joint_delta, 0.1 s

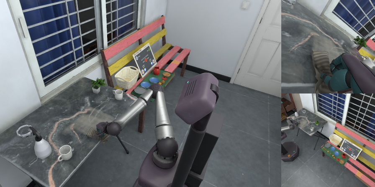R joints 53 69 85 128 -122 84 108, 498 13 756, 15 -6 -99, 89 -42 16, 0, tips 27 44 121, 18 61 125, 4 46 125, -12 47 122, -27 49 109. Torso joints 503. Base. Camera -65 654 1771, 33 -71 -62, -88 -47 7

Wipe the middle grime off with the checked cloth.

R585500494492497491496500t494525487i502483494m501491494r500500500l500500500 B500500500
